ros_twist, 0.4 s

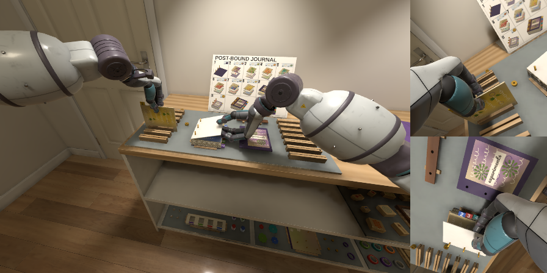R 770 41 83, 24 92 -32, -6 -31 -95, 11, tips 21 42 153, 30 73 154, 6 74 154. L 796 318 124, 10 -1 -99, -99 0 -10, 0, tips 21 -47 153, 30 -66 155, 6 -68 154. Base. Camera 266 16 413, 78 15 -61, 18 -98 0

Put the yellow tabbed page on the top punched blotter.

right_twist: {linear: {x: 0.000, y: -0.016, z: -0.001}, angular: {x: -0.06, y: -0.01, z: 0.00}}
right_gripper: {position: 0.013}
right_thumb: {thumb_x: 0.000, thumb_y: 0.003, thumb_z: 0.000}
right_index: {index_x: 0.000, index_y: 0.000, index_z: 0.000}
right_middle: {middle_x: -0.003, middle_y: 0.001, middle_z: 0.002}
left_twist: {linear: {x: 0.000, y: 0.000, z: 0.025}, angular: {x: 0.00, y: 0.00, z: 0.00}}
left_gripper: {position: 0.000}
left_thumb: {thumb_x: 0.000, thumb_y: -0.004, thumb_z: -0.001}
left_index: {index_x: 0.000, index_y: 0.005, index_z: -0.001}
left_middle: {middle_x: 0.000, middle_y: 0.005, middle_z: 0.001}
cmd_vel: {linear: {x: 0.000, y: 0.000}, angular: {z: 0.000}}
